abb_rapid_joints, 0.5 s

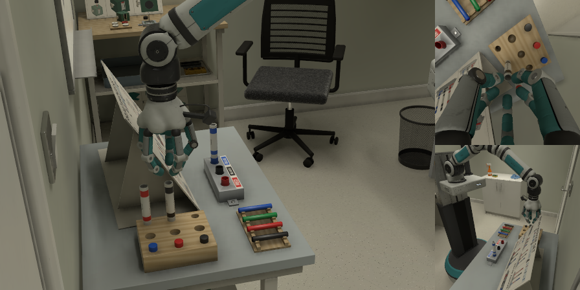R joints -10 54 70 0 56 -12, 717 116 175, 0 0 -100, 93 37 0, 31, tips 0 -23 147, 22 -7 146, 14 19 147, -14 19 147, -22 -7 146. Torso joints 774. Base. Camera 490 1110 714, 11 -89 -44, -99 -11 -3
MoveAbsJ [-9.9,53.6,70.0,0.1,56.4,-11.8], vmax, fine, tool0;
g_MoveTo 30.7;
Set_thumb [0.0,-23.2,146.5];
Set_index [22.3,-6.8,146.5];
Set_middle [13.6,18.9,146.8];
Set_ring [-14.1,19.0,146.8];
Set_little [-21.9,-6.9,146.4];
Set_torso [774.3];
Set_base [0.0,0.0,0.0];

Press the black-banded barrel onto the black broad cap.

MoveAbsJ [-9.9,57.8,69.5,0.1,52.6,-11.7], vmax, fine, tool0;
g_MoveTo 30.9;
Set_thumb [0.0,-23.3,146.5];
Set_index [22.5,-6.8,146.4];
Set_middle [13.2,19.2,146.8];
Set_ring [-14.1,18.8,146.9];
Set_little [-21.6,-6.7,146.2];
